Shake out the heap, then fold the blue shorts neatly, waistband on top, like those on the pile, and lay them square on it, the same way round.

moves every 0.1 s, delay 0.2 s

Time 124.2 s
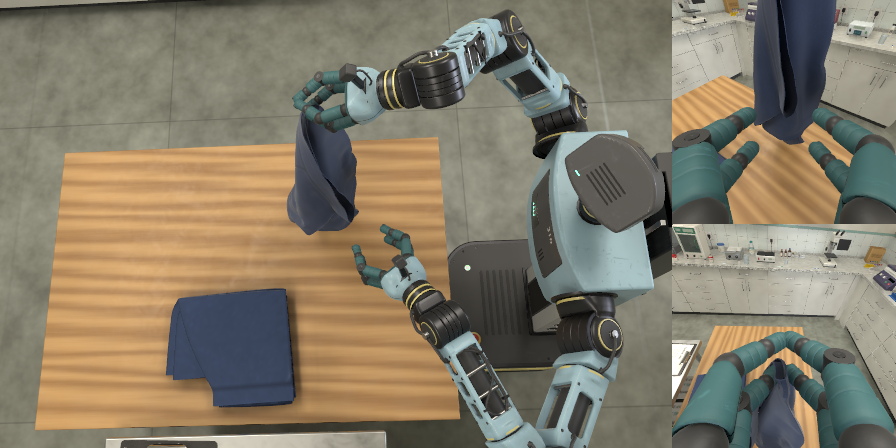C573 R476735368410543507503492600000t519497630i519506633m481506633r481493633e561761411 L502805328447538576582500558050t519533631i519467631m481467631r481533631e574799224

hold
hold
hold
hold
hold
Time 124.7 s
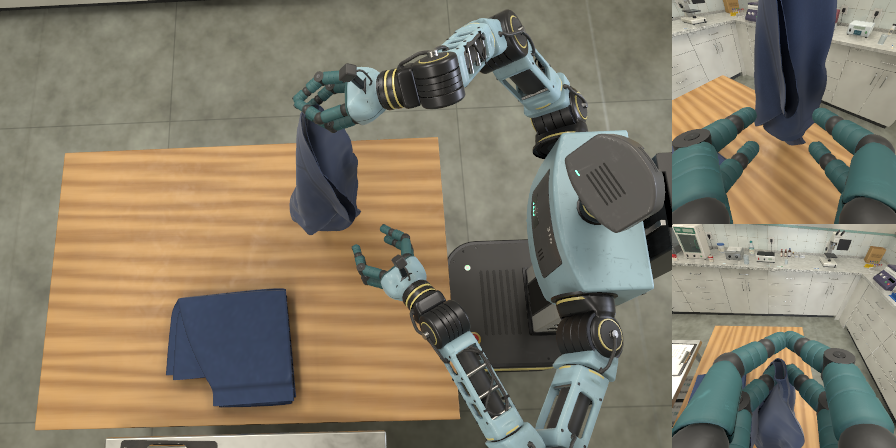C573 R476735368410543507503492600000t519497630i519506633m481506633r481493633e561761411 L502805328447538576582500558050t519533631i519467631m481467631r481533631e574799224

hold
hold
hold
hold
hold
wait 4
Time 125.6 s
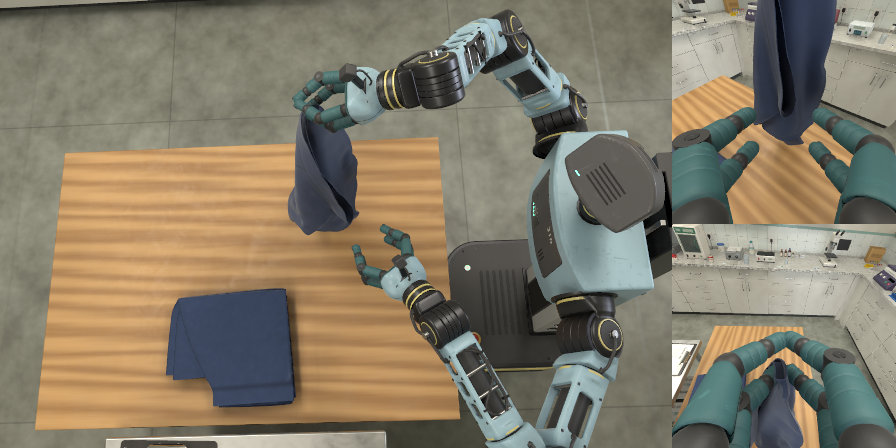C573 R476735368410543507503492600000t519497630i519506633m481506633r481493633e561761411 L502805328447538576582500558050t519533631i519467631m481467631r481533631e574799224

hold
hold
hold
hold
hold
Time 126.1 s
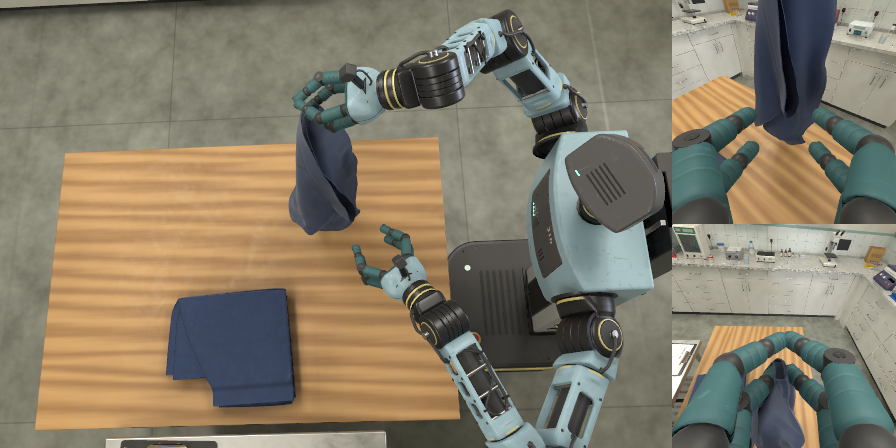C573 R476735368410543507503492600000t519497630i519506633m481506633r481493633e561761411 L502805328447538576582500558050t519533631i519467631m481467631r481533631e574799224

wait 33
L500500505t500499500i500501500m500501500r500499500
L498501509t500492499i500513498m500512498r500488498
L495503515t500496500i500504500m500504500r500496500e488491509
L493504518t500490498i500515496m500515497r500485497
L491505521t500501501i500497501m500497501r500502501
L491505521t500502501i500496501m500496501
L490506522t500504501
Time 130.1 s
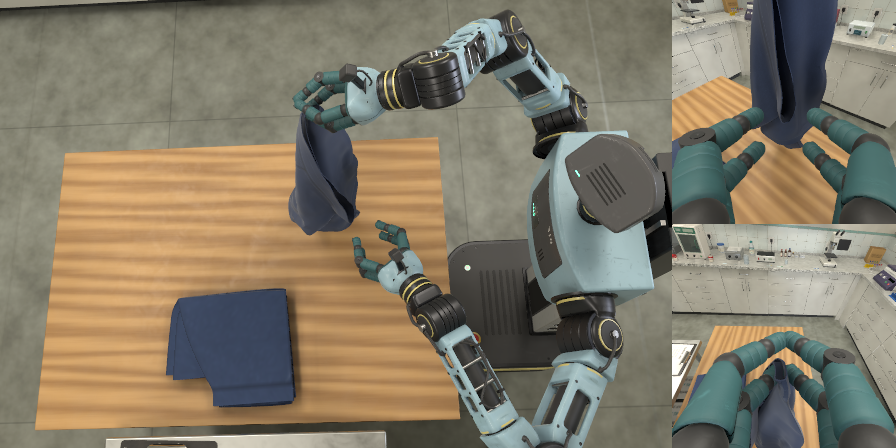C573 R476735368410543507503492600000t519497630i519506633m481506633r481493633e561761411 L501806332447538576582499557035t519527630i519475630m481475630r481525630e570796227

L490506521
L490507521
L489507520
L489508519
L488508519e483496517
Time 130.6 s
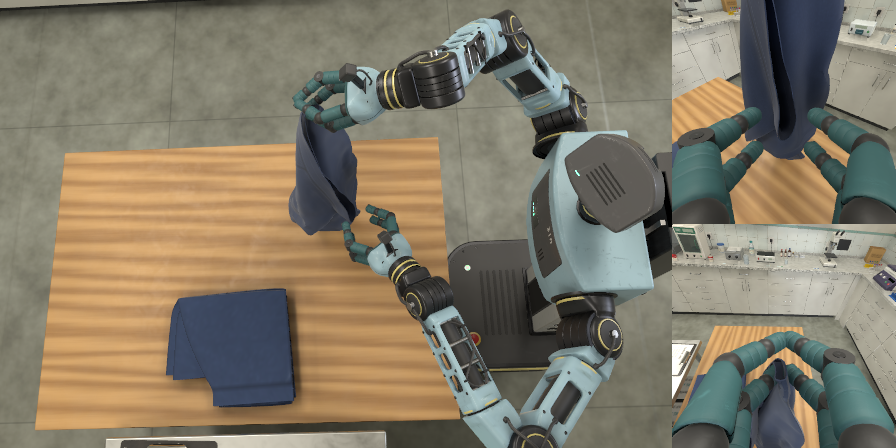C573 R476735368410543507503492600000t519497630i519506633m481506633r481493633e561761411 L496809341447538576582500557041t519529631i519472631m481471631r481528631e563793233

L488509518e484496517
L488509518
L490507514
L493505510
hold
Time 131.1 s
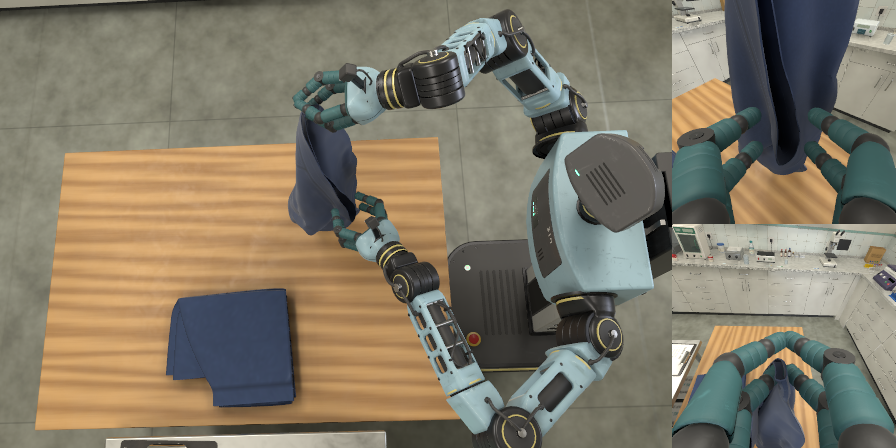C573 R476735368410543507503492600000t519497630i519506633m481506633r481493633e561761411 L491813349447538576582500557041t519529631i519472631m481471631r481528631e556792240

L500501502
hold
hold
hold
hold
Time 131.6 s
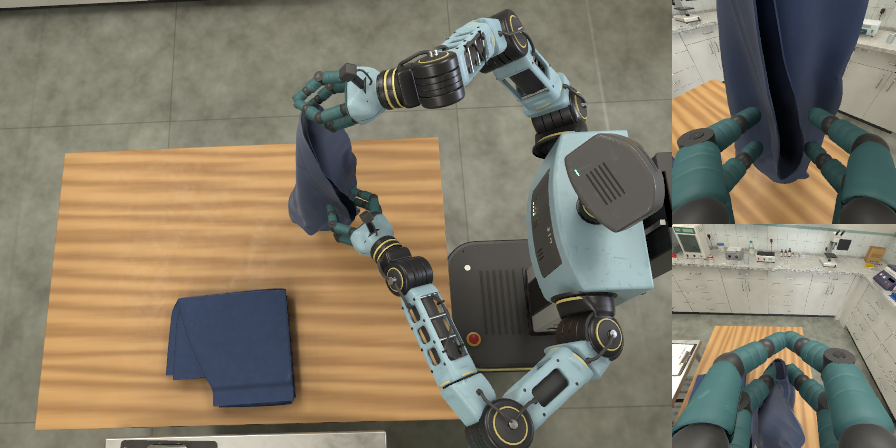C573 R476735368410543507503492600000t519497630i519506633m481506633r481493633e561761411 L489815352447538576582500558041t519529631i519472631m481471631r481528631e554792243

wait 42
Lt500495500i500506500m500505500r500494500
hold
Lt500495500i500506500m500505500
Lt500495500i500506500m500505500r500494500
Lt500495500i500506500m500505500r500494500
Lt500495500i500506500m500505500r500494500
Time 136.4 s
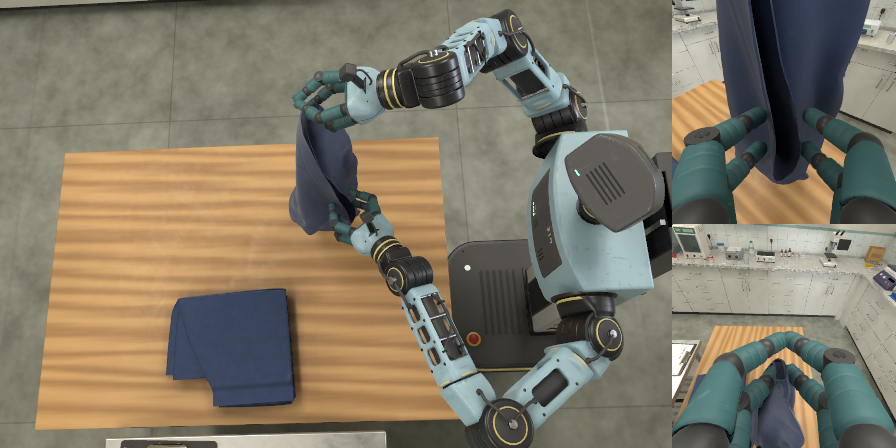C573 R476735368410543507503492600000t519497630i519506633m481506633r481493633e561761411 L489815352447538576582500558030t519524631i519477631m481476631r481523631e554792243

Lt500495500i500506500m500505500r500494500
Lt500495500i500506500m500505500r500494500
Lt500495500i500506500m500505500r500494500
Lt500495500i500506500m500505500r500494500
Lt500495500i500506500m500505500r500494500
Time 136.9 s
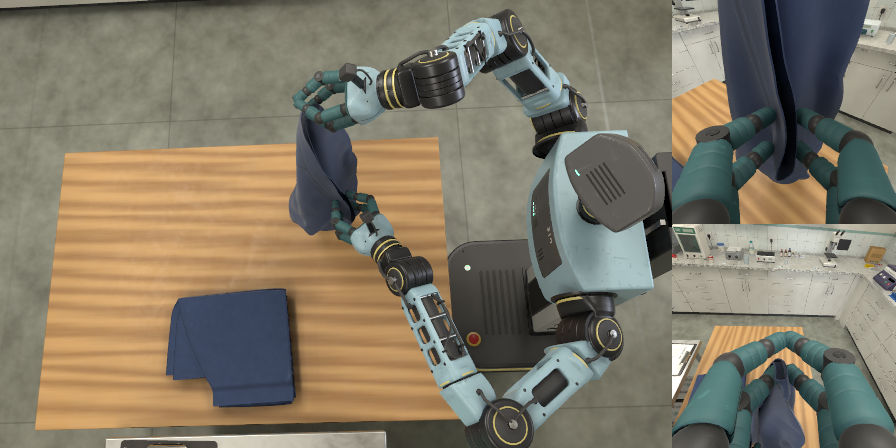C573 R476735368410542506503492600000t519497630i519506633m481506633r481493633e561761411 L489815352447538576582500558013t519516631i519486631m481483631r481514631e554792243

Lt500495500i500506500m500505500r500494500
Lt500495500i500506500m500505500r500494500
Lt500494500i500506500m500505500r500494500
Lt500494500i500508499m500506500r500494500
Li500504498m500507499r500493499
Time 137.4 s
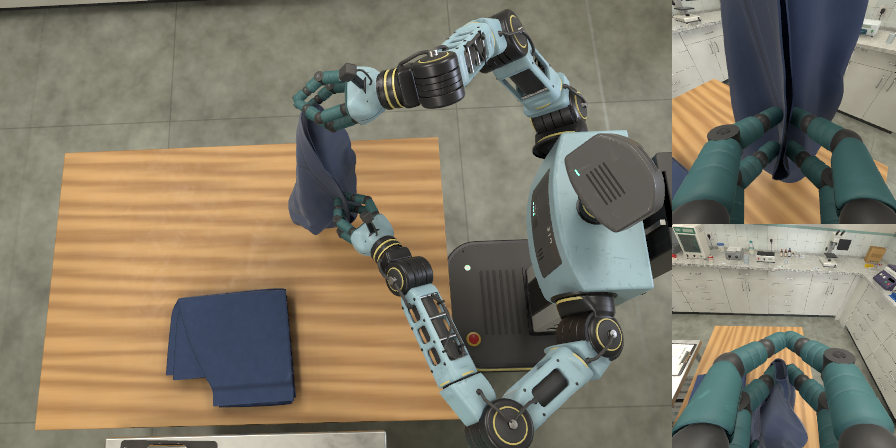C573 R476735368410543507503492600000t519497630i519506633m481506633r481493633e561761411 L489815352447538576582500558001t519510632i519492633m481489632r481507632e554792243

Lt500498498m500508498
Lt500492496i500512495m500510496r500490495
Lt500481490i500529484m500526485r500474484
Lt500471483i500541470m500540471r500461469
Lt500467478i500545462m500544464r500456462
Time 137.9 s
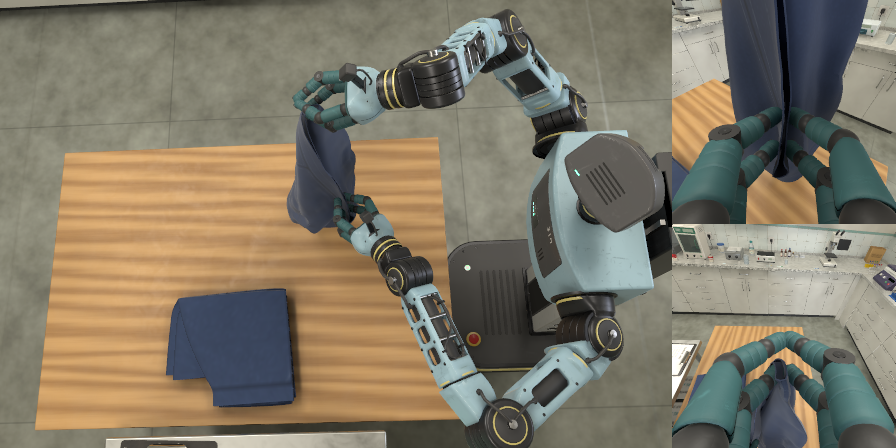C573 R476735368410543507503492600000t519497630i519506633m481506633r481493633e561761411 L489815352447538576582500558001t519509632i519492633m481489633r481506633e554792243

hold
hold
hold
hold
hold
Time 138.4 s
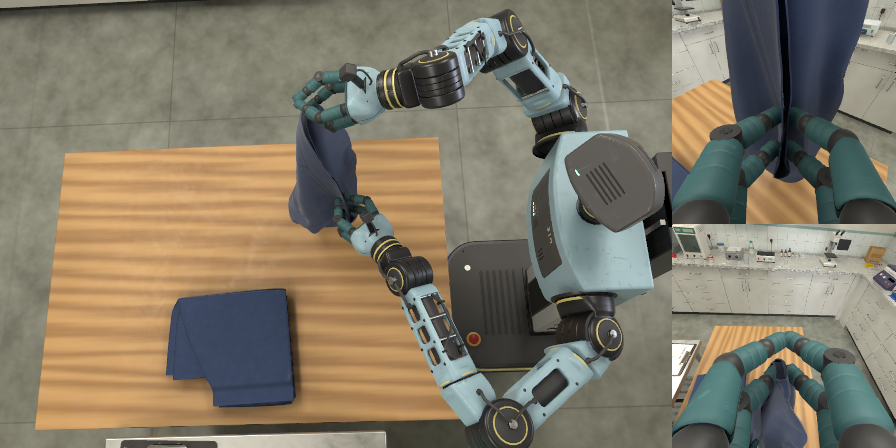C573 R476735368410543507503492600000t519497630i519506633m481506633r481493633e561761411 L489815352447538576582500558000t519508632i519493633m481490633r481505633e554792243

hold
hold
hold
hold
hold
hold
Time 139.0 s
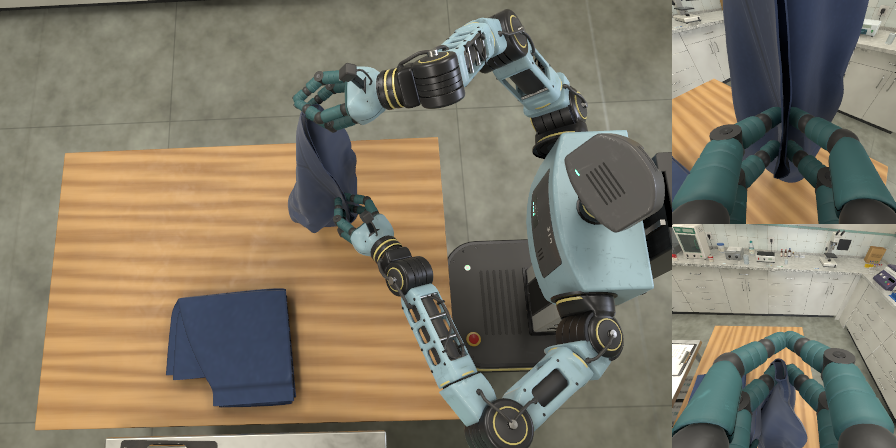C573 R476735368410543507503492600000t519497630i519506633m481506633r481493633e561761411 L489815352447538576582500558000t519508632i519493633m481490633r481505633e554792243

hold
hold
hold
hold
hold
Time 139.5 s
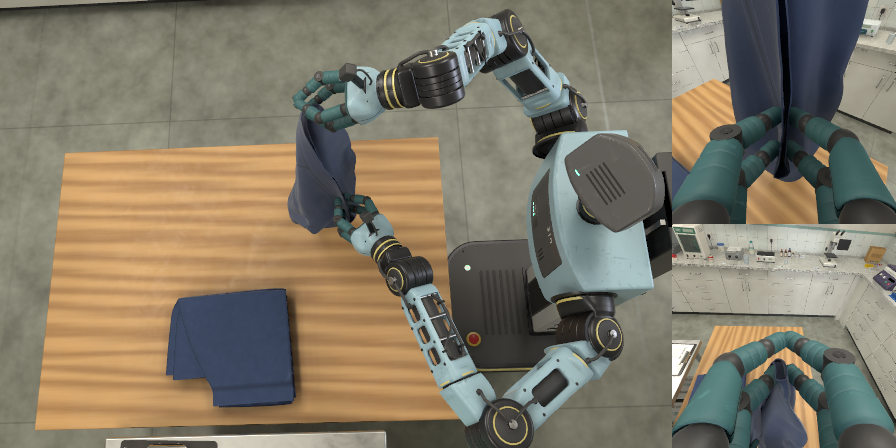C573 R476735368410543507503492600000t519497630i519506633m481506633r481493633e561761411 L489815352447538576582500558000t519508632i519493633m481490633r481505633e554792243

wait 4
R502497501 L501498501
R502493501e501493499 L501493501e499494501
R502485500e501485499 L502485501e499486501
R502477500e500478498 L502477500e500478501
R503469500e500474494 L502470500e500473501
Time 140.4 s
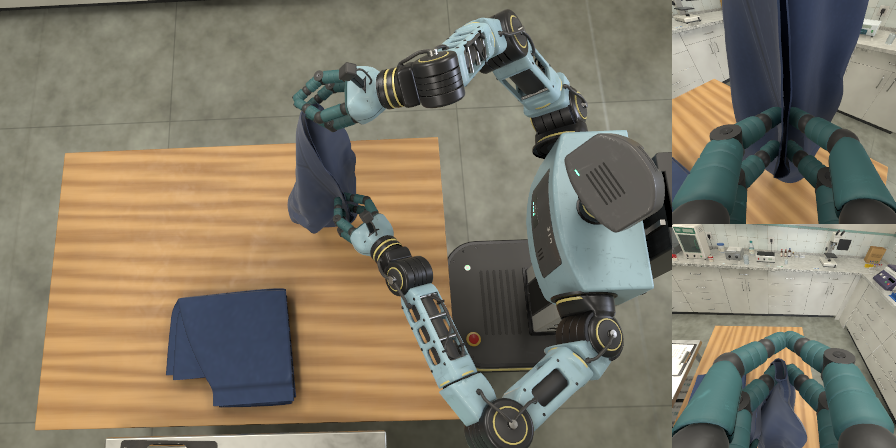C573 R476735368410543506503492600000t519497630i519506633m481506633r481493633e561761411 L488814352447538576582500558000t519508632i519493633m481490633r481505633e554792243

R503468500e500473494 L502468500e500472501
R502468500e500473495 L502469501e500472501
R502471501e499474498 L502471501e499473501
R502473501e499474499 L501473501e499474501
R502473501e499475499 L501473501e499475501
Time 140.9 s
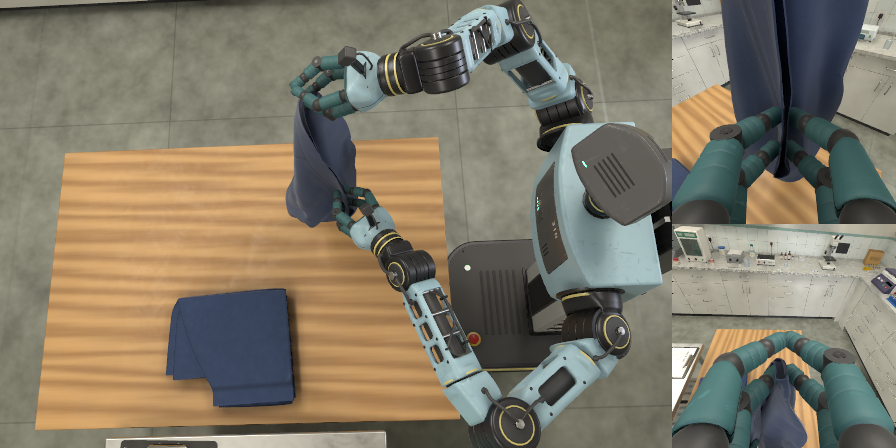C573 R476724368410543507503492600000t519497630i519506633m481506633r481493633e562750410 L489804352447538576582500558000t519508632i519493633m481490633r481505633e554781243

R502474501e499475500 L502475501e499475500
R502473501e499475500 L502474500e499475500
R502473500e499474499 L502474500e499474500
R502475500e498475501 L502476500e499475500
R502481500e498478505 L502482501e498478500
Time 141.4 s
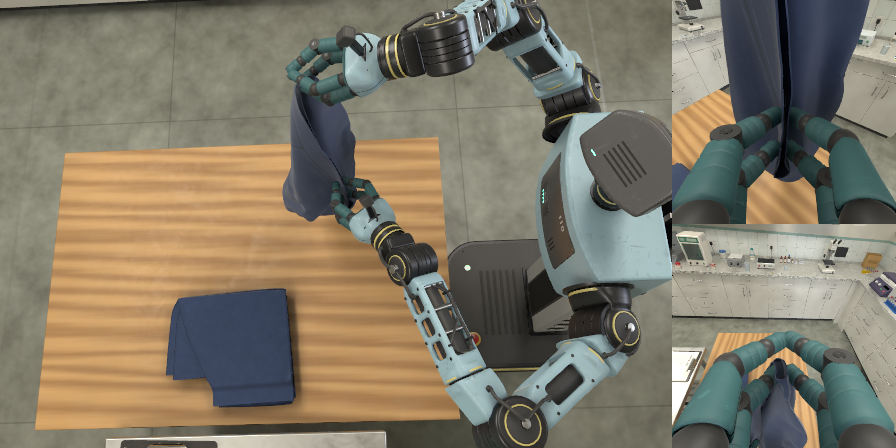C573 R476712368410543507503492600000t519497630i519506633m481506633r481493633e562739410 L489791352447538576582500558000t519508632i519493633m481490633r481505633e554770243

L502490501
hold
hold
L501499500
hold
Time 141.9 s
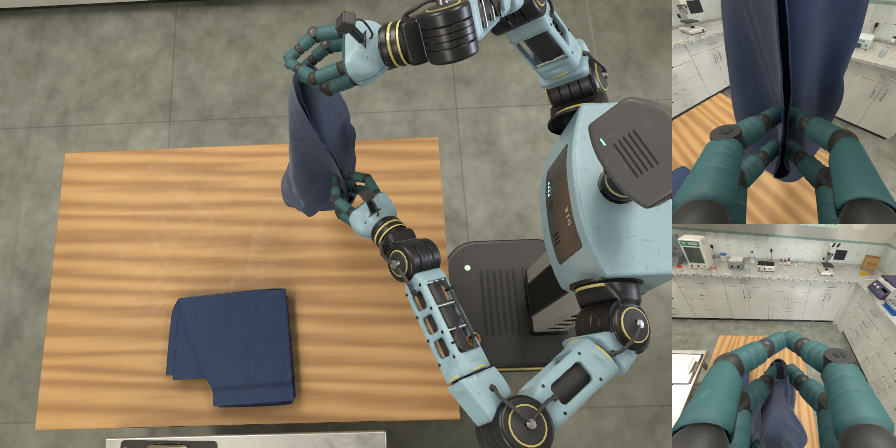C573 R476705368410542507503492600000t519497630i519506633m481506633r481493633e561731412 L489785352447538576582500558000t519508632i519493633m481490633r481505633e554762243

hold
hold
hold
R502499501
hold
hold
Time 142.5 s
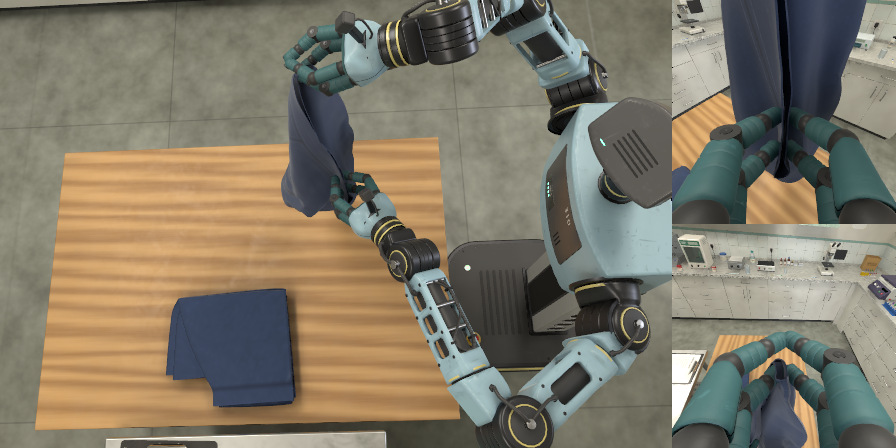C573 R476705368410542507503492600000t519497630i519506633m481506633r481493633e561731411 L489785352447538576582500558000t519508632i519493633m481490633r481505633e554762243

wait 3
R503501502501497500500 L503498494497501501500
R504504504503494500500 L505497485494501501500
R506508507505489499500 L507494475490502502500
R508511509506485498500 L509491468486503503500
R509513511507482498500 L510489465484504504500
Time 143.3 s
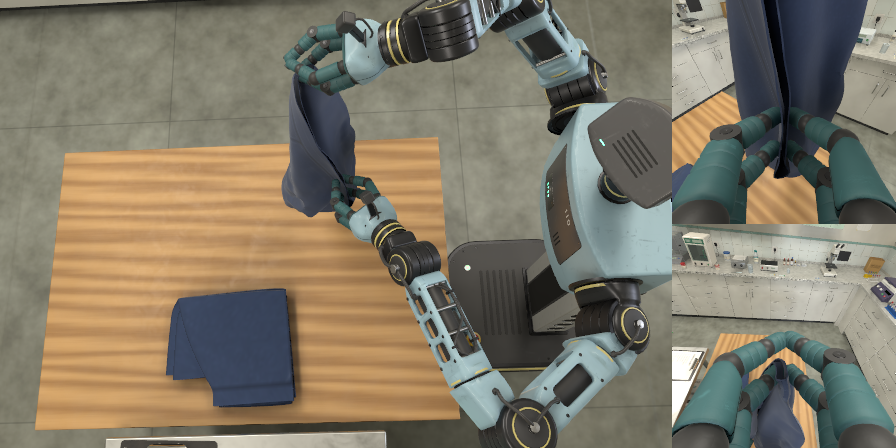C573 R477706369410543504499490599000t519497630i519506633m481506633r481493633e561731413 L489784349447540575582503557000t519508632i519493633m481490633r481505633e555762242

R509514512507481498500 L510487464482504504500
R509515512508481497500 L509486465482503504500
R509515511508481497500 L508484467482503503500
R509516511508481497500 L507483470482503503500e512490496
R508516511507481497500 L506482472482504503500
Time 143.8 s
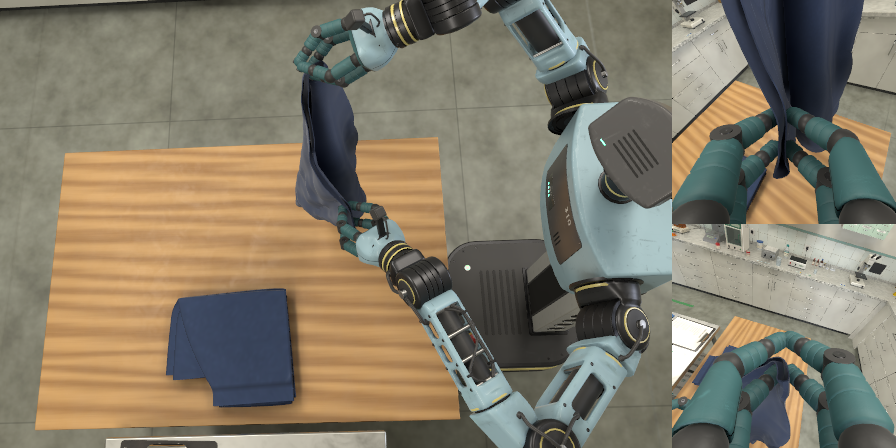C573 R480712372412546485474480594000t519497630i519506633m481506633r481493633e561737427 L492780334447553566584521550000t519508632i519493633m481490633r481505633e562761235

R508516511507481497500 L505481475482504504500
R509517511508481497500 L504480478483503504500
R509518511508481498500e501514518 L503479481482503504500
R509518511508481497500 L502478483482503503500
R509518511508481497500 L502476484482503503500
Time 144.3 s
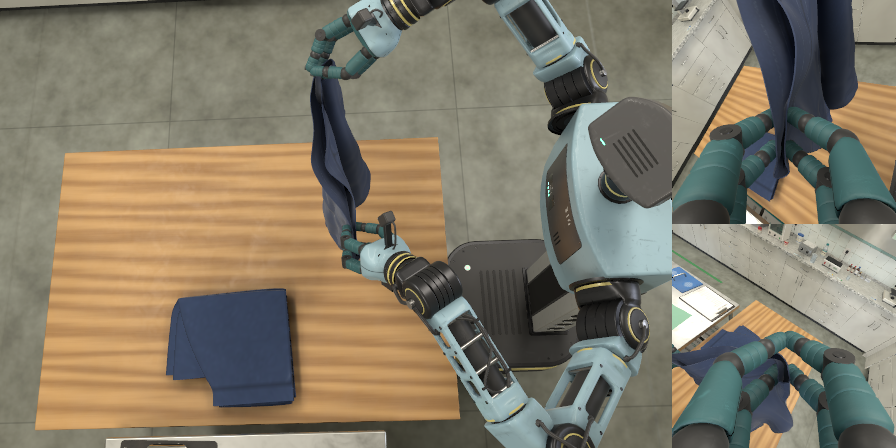C573 R483719376420551469450472582000t519497630i519506633m481506633r481493633e560744437 L493774323447564555584536540000t519508632i519493633m481490633r481505633e567757233

R509519511508482497500 L502474485483503504500
R509520511508482497500 L502472486483503504500
R509521511508482497500 L502470487483503504500
R510521510508481498500 L502468488482503504500
R510522510508481498500 L502467490482503504500e500478519
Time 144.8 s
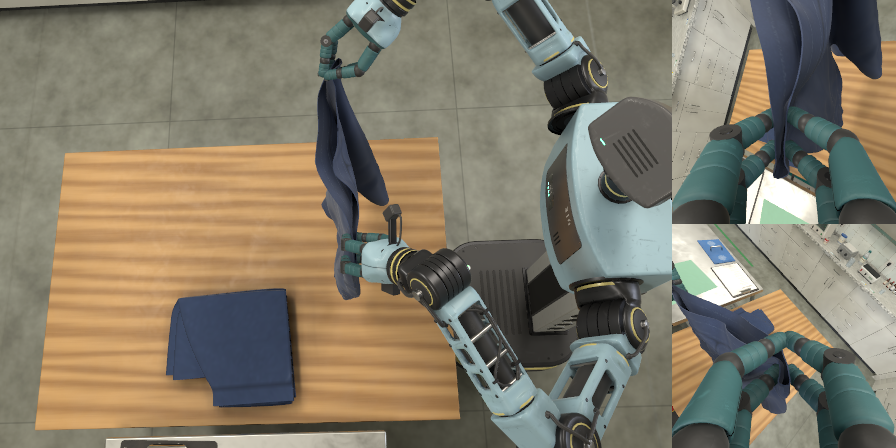C573 R487728380434560454427466560000t519497630i519506633m481506633r481493633e561750443 L493763315445574539583550524000t519508632i519493633m481490633r481505633e567751237

R510522510508481497500 L501465492482503504500e500477522
R510521510508482497500 L501465493483502504500r500457462e500478522
R508518508506485498500 L501471495486502503500e499482520
R506513506505489498500 L502478497490501502500
R505507503503493499500 L502487498
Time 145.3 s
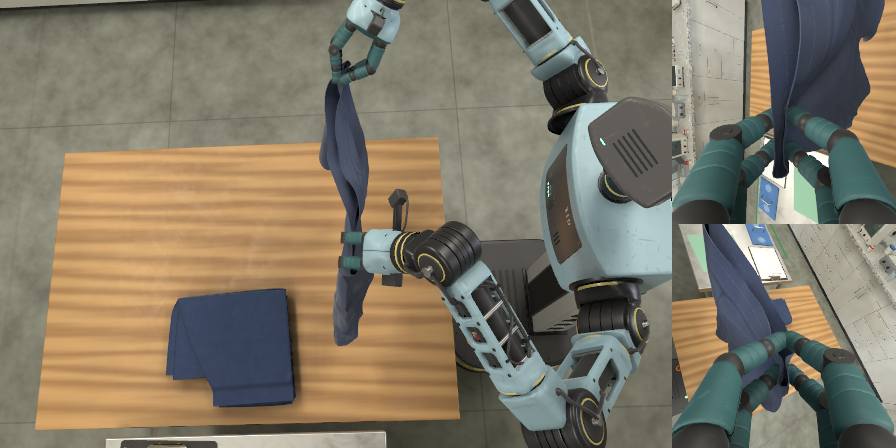C573 R491738384450567445413464534000t519497630i519506633m481506633r481493633e560756447 L492749311441578522580559506000t520508632i519493633m481490633r481505633e567743245

hold
R502500499 L502497499499500501500
hold
hold
hold
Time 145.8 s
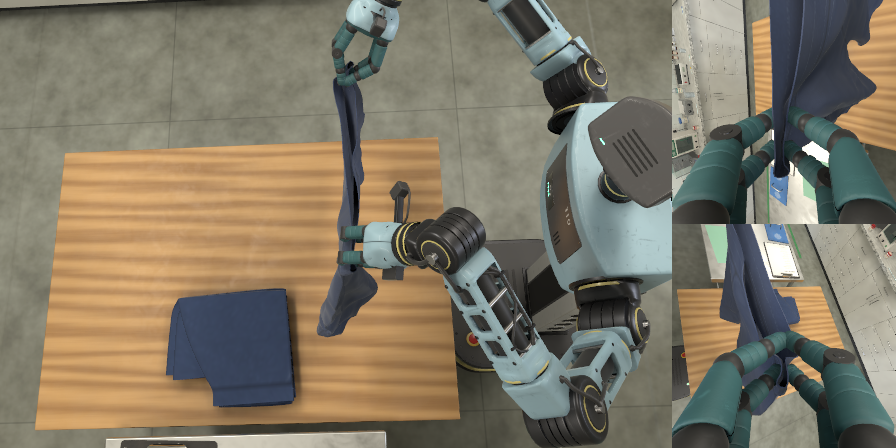C573 R492741385456570443410464526000t519497630i519506633m481506633r481493633e560757448 L493745311440578517580560501000t520508632i519493633m481490633r481505632e567739249

hold
L502499499
L502499498
hold
L501499498
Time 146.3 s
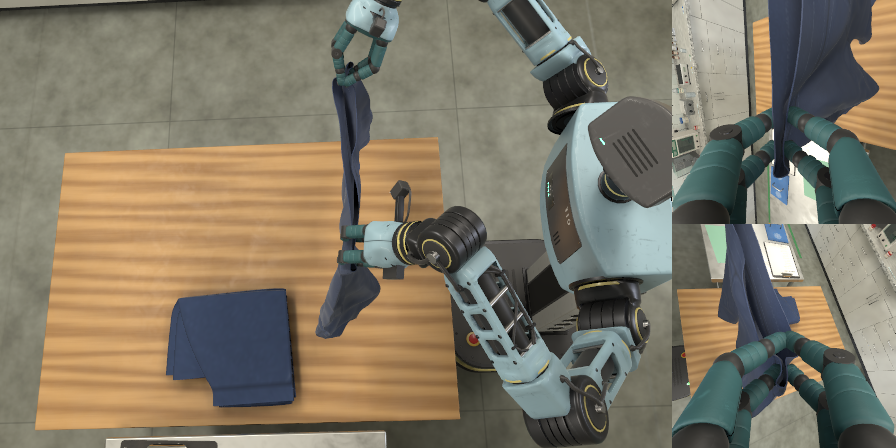C573 R492741385456570444410464526000t519497630i519506633m481506633r481493633e560757448 L493744311440578517579561501000t520508632i519493633m481490633r481505632e567739249

hold
hold
hold
hold
hold
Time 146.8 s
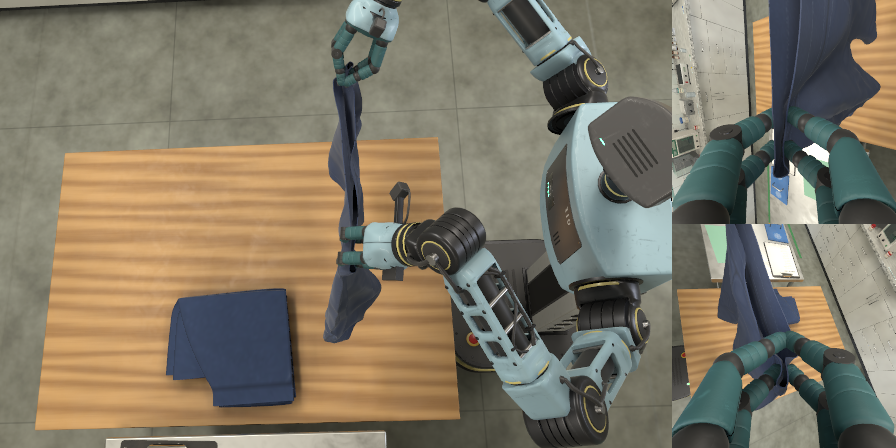C573 R492741385456570444410464526000t519497630i519506633m481506633r481493633e560757448 L492744310440578517580561501000t520508632i519493633m481490633r481505632e567739249

hold
hold
hold
hold
hold
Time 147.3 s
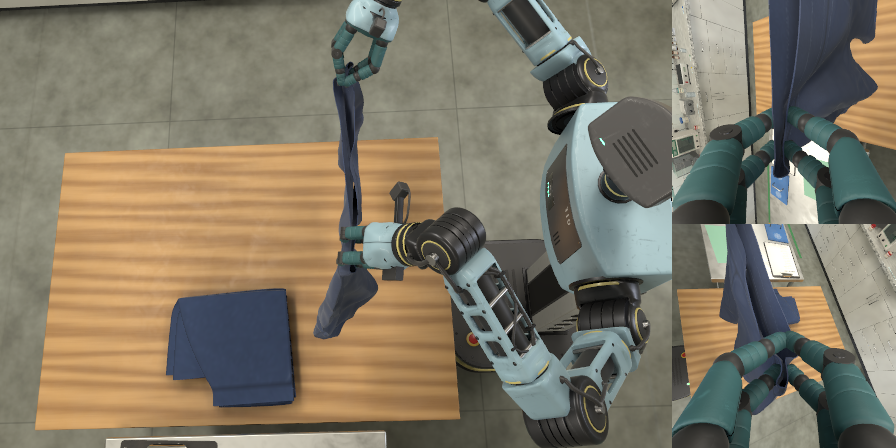C573 R492741385456570444410464526000t519497630i519506633m481506633r481493633e560757448 L492744310440578517579561501000t520508632i519493633m481490633r481505632e567739249

hold
hold
hold
hold
hold
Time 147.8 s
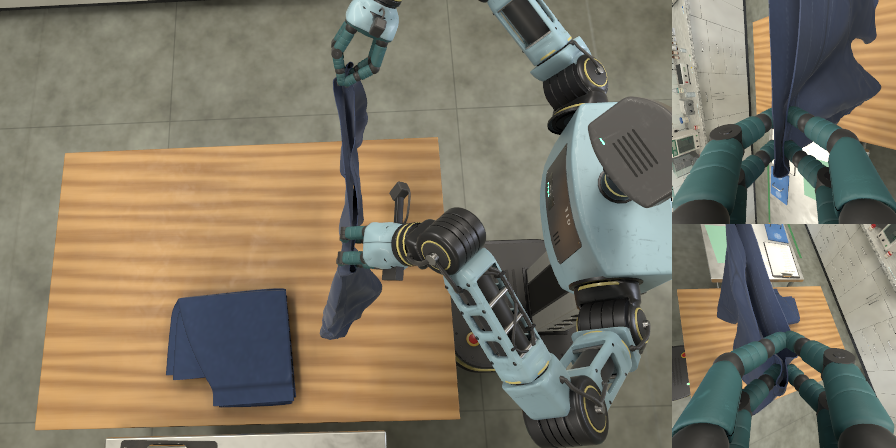C573 R492741385456570444410464526000t519497630i519506633m481506633r481493633e560757448 L492744310440578517580561501000t520508632i519493633m481490633r481505632e567739249

hold
hold
hold
hold
hold
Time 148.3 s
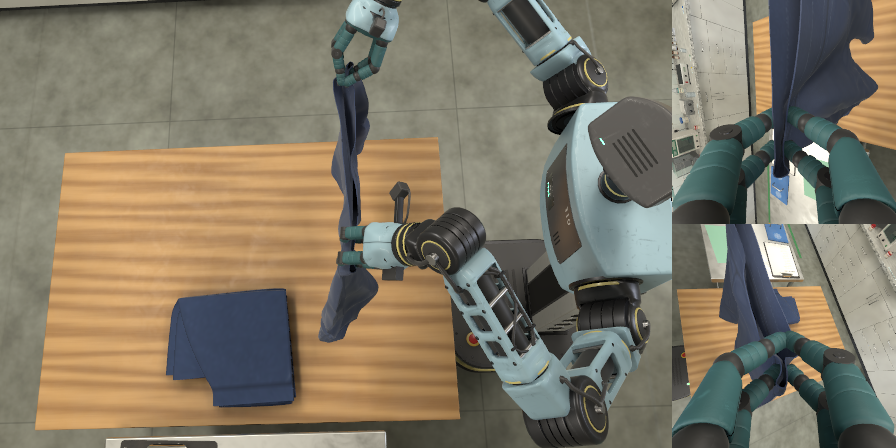C573 R492741385456570444410464526000t519497630i519506633m481506633r481493633e560757448 L492744310440578517580561501000t520508632i519493633m481490633r481505632e567739249

hold
hold
hold
hold
hold
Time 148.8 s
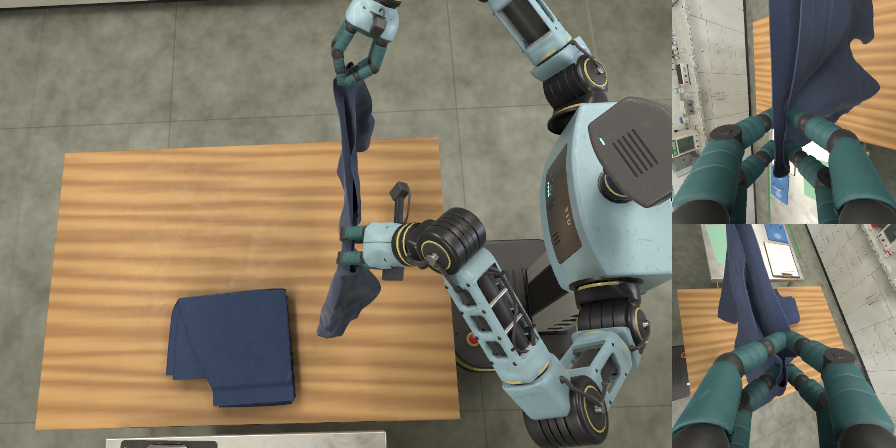C573 R492741385456570444410464526000t519497630i519506633m481506633r481493633e560757448 L492744310440578517580561501000t520508632i519493633m481490633r481505632e567739249

hold
hold
hold
hold
hold
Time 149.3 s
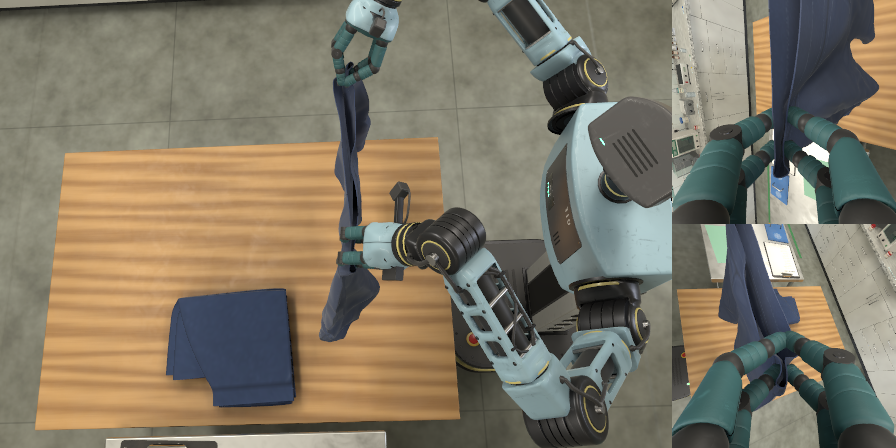C573 R492741385456570444410464526000t519497630i519506633m481506633r481493633e560757448 L492744310440578517580561501000t520508632i519493633m481490633r481505632e567739249

hold
hold
hold
hold
hold
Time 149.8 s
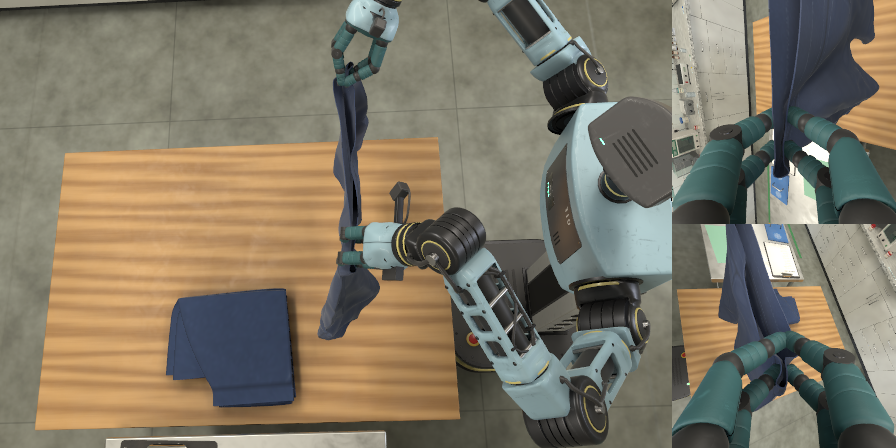C573 R492741385456570444410464526000t519497630i519506633m481506633r481493633e560757448 L492744310440578517580561501000t520508632i519493633m481490633r481505632e567739249

hold
hold
hold
hold
hold
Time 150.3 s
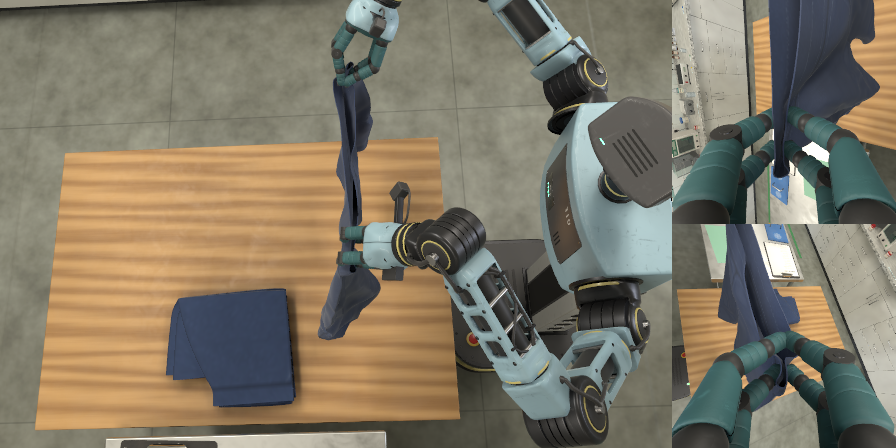C573 R492741385456570444410464526000t519497630i519506633m481506633r481493633e560757448 L492744310440578517580561501000t520508632i519493633m481490633r481505632e567739249

hold
hold
hold
hold
hold
hold
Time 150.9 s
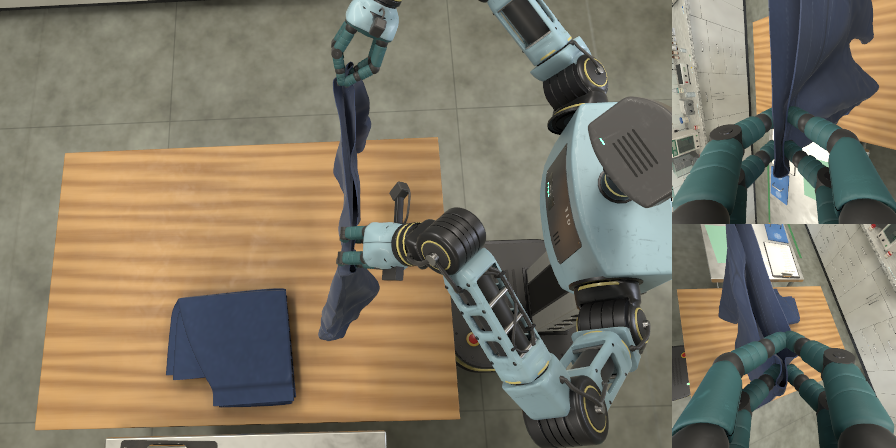C573 R492741385456570444410464526000t519497630i519506633m481506633r481493633e560757448 L492744310440578517580561501000t520508632i519493633m481490633r481505632e567739249

hold
hold
hold
hold
hold
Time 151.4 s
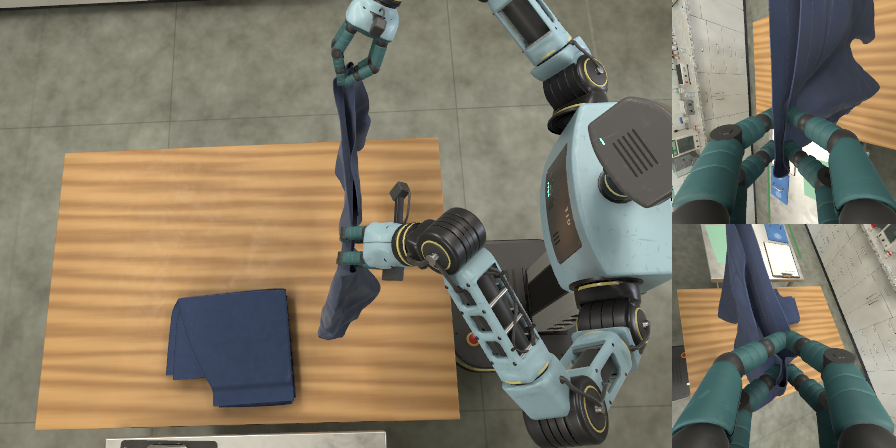C573 R492741385456570444410464526000t519497630i519506633m481506633r481493633e560757448 L492744310440578517580561501000t520508632i519493633m481490633r481505632e567739249

hold
hold
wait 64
R502499501 L502500498
R498496503 L499497496
R481482502 L481482495
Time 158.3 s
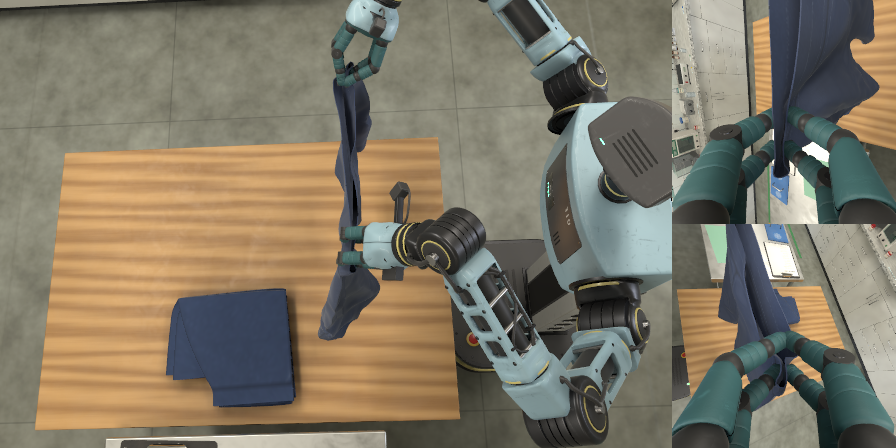C573 R492741385456570444410464526000t519497630i519506633m481506633r481493633e560757448 L492744310440578517580561501000t520508632i519493633m481490633r481505632e567739249

R461466499 L462466495
R460467498 L460467496
hold
R505505499e504502508 L505505499
R536526502 L536526501e517508464
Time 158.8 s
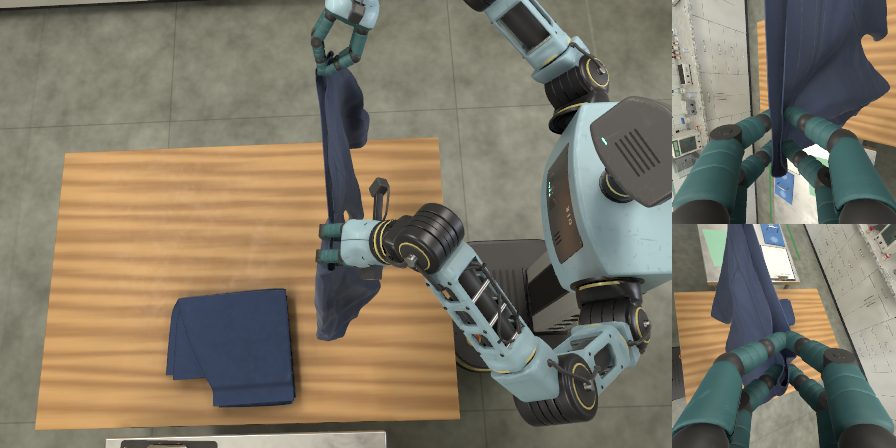C573 R484734386456570443410464525000t519497630i519506633m481506633r481493633e554750436 L485738309441579517580560501000t520508632i519493633m481490633r481505632e562737258

R558543504 L558542503e526514449
R567552504 L566551503e528518449
R564554504 L563553502e526520456
R544540502 L543540501
R519519500 L519519499
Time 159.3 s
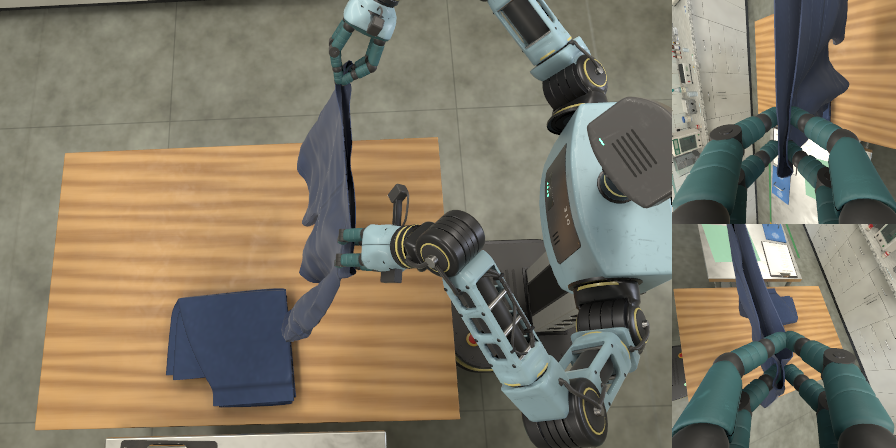C573 R494743386454569444411463526000t519497630i519506633m481506633r481493633e562759451 L495747310439577517579562501000t520508632i519493633m481490633r481505632e568740246

R487489498 L487489498
R461465498 L461465497
R445450497 L445451497
R440445497 L440445496e472481552
R448451496 L447451496e476483554
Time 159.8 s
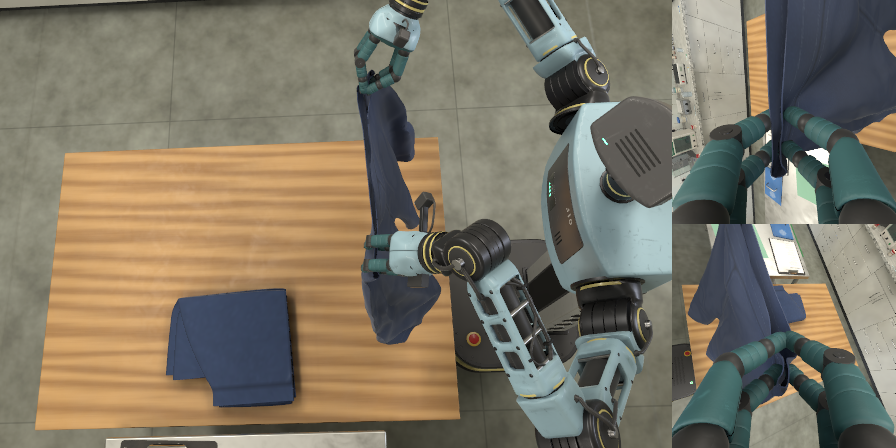C573 R501750386455569443411464526000t519497630i519506633m481506633r481493633e565762454 L502754310440578517579561501000t520508632i519493633m481490633r481505632e570742242

R469468497 L468466497
R496491499 L495490499
R526517501 L526517500
R549537503e522533555 L549537502
R562550504e532539562 L562550503
